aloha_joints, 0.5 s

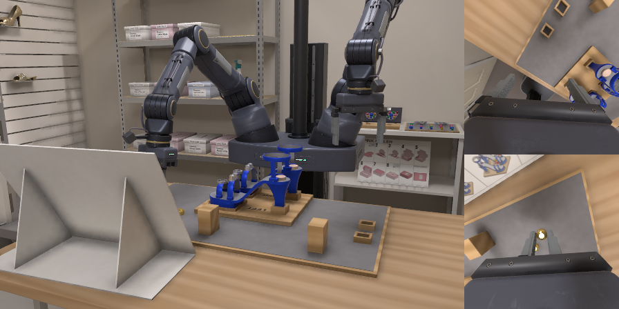R joints -3 56 -7 68 -22 49 30, 631 -216 867, 13 -4 -99, -30 -95 0, 23. L joints -15 14 -20 111 -18 55 35, 401 270 994, 0 0 -100, 50 -87 0, 110. Torso joints 529. Base. Camera 1524 409 1199, -89 -40 -22, -40 91 -2
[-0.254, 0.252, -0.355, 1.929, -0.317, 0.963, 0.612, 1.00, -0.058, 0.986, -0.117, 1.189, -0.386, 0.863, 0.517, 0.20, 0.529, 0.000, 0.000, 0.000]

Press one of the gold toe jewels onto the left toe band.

[-0.254, 0.253, -0.354, 1.928, -0.317, 0.963, 0.612, 1.00, -0.424, 0.815, -0.259, 1.561, -0.365, 0.818, 1.195, 0.12, 0.529, 0.000, 0.000, 0.000]
